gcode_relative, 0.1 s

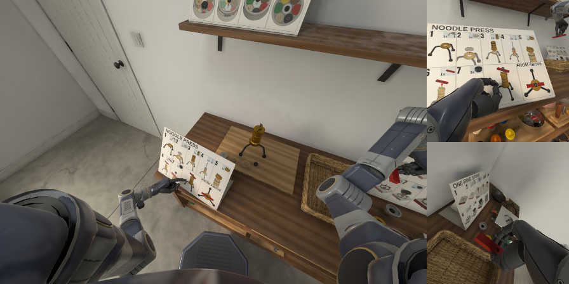R 443 -637 324, 0 0 -100, -36 -93 0, 15, tips 14 31 123, 23 62 125, 6 61 124, -10 43 56, -22 42 51. L 356 229 37, 2 -73 -68, -85 34 -40, 0, tips 33 -78 95, 28 -110 121, 5 -40 64, -10 -37 59, -22 -37 55. Base. Head 7 52. Camera 108 8 803, 62 7 -78, 12 -99 0

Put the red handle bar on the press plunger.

T1 G91 G1 X0.0 Y0.0 Z0.0 A0.0 B0.0 C0.0 S0.3
T2 G91 G1 X2.9 Y-6.1 Z0.3
